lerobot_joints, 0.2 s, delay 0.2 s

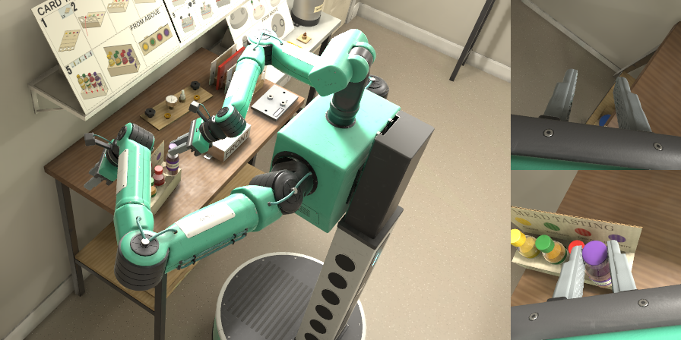R joints 86 6 -94 120 -146 82 86, 473 161 182, 64 41 -65, 54 -84 0, 24. L joints 135 77 -132 129 -117 80 84, 524 439 235, 50 30 -81, 52 -86 0, 39. Torso joints 585. Base. Camera -318 1137 1459, 32 -61 -73, -81 -57 13
{"right_j1.pos": 85.6, "right_j2.pos": 6.0, "right_j3.pos": -94.2, "right_j4.pos": 119.8, "right_j5.pos": -145.7, "right_j6.pos": 82.4, "right_j7.pos": 85.9, "right_grip.pos": 22, "left_j1.pos": 134.6, "left_j2.pos": 76.7, "left_j3.pos": -131.6, "left_j4.pos": 128.6, "left_j5.pos": -116.9, "left_j6.pos": 80.3, "left_j7.pos": 83.6, "left_grip.pos": 35, "t1.pos": 585.0, "forward.pos": 0.0, "left.pos": 0.0, "turn_left.pos": 0.0}

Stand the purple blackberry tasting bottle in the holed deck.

{"right_j1.pos": 85.3, "right_j2.pos": 7.1, "right_j3.pos": -94.4, "right_j4.pos": 118.6, "right_j5.pos": -145.9, "right_j6.pos": 80.5, "right_j7.pos": 84.6, "right_grip.pos": 0, "left_j1.pos": 134.6, "left_j2.pos": 76.6, "left_j3.pos": -131.5, "left_j4.pos": 128.7, "left_j5.pos": -116.8, "left_j6.pos": 80.4, "left_j7.pos": 83.6, "left_grip.pos": 35, "t1.pos": 585.0, "forward.pos": 0.1, "left.pos": 0.1, "turn_left.pos": 0.0}
